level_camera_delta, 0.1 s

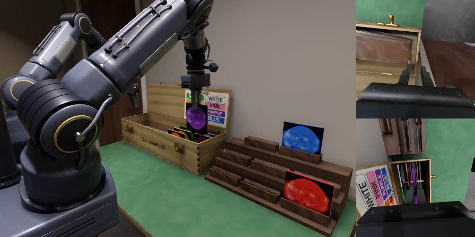R 64 167 809, 0 100 0, -73 0 -68, 7. L -247 225 1172, 15 98 15, -69 0 73, 28. Base. Camera 412, -1 25 97, 100 3 0

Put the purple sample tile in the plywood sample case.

R500502500500500500499 L500500500 B500500500
